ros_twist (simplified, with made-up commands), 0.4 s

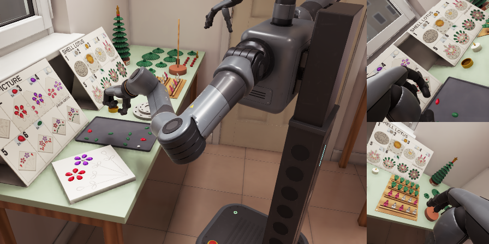R 419 -299 1096, 0 1 -100, 100 0 0, 96, tips 17 -13 122, 29 106 123, 6 107 125, -18 107 121. L 521 276 887, 26 3 -97, -97 6 -25, 11, tips 17 -27 108, 26 -65 109, 6 -44 75, -13 -40 67. Camera -252 1021 1455, 46 -73 -50, -83 -55 3

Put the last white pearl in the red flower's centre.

right_twist: {linear: {x: 0.000, y: 0.000, z: 0.000}, angular: {x: 0.00, y: 0.00, z: 0.00}}
right_gripper: {position: 0.096}
right_thumb: {thumb_x: 0.000, thumb_y: 0.000, thumb_z: 0.000}
right_index: {index_x: 0.000, index_y: 0.000, index_z: 0.000}
right_middle: {middle_x: 0.000, middle_y: 0.000, middle_z: 0.000}
right_ring: {ring_x: 0.000, ring_y: 0.000, ring_z: 0.000}
left_twist: {linear: {x: -0.068, y: -0.078, z: -0.006}, angular: {x: 0.00, y: 0.34, z: -0.21}}
left_gripper: {position: 0.011}
left_thumb: {thumb_x: 0.000, thumb_y: 0.000, thumb_z: 0.000}
left_index: {index_x: 0.000, index_y: 0.000, index_z: 0.000}
left_middle: {middle_x: 0.000, middle_y: 0.000, middle_z: 0.000}
left_ring: {ring_x: 0.000, ring_y: 0.000, ring_z: 0.000}
